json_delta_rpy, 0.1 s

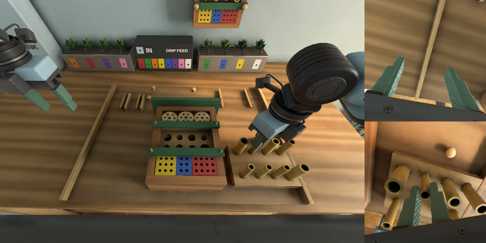R 388 -206 94, 0 0 -100, 48 -88 0, 15. L 455 319 165, 1 -1 -100, -1 -100 1, 61. Base. Head 0 53. Camera 197 0 438, 60 0 -80, 0 -100 0

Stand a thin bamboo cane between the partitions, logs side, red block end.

{"right": {"position": {"x": 0.0, "y": 0.0, "z": 8.1}, "grip": 0.00}}
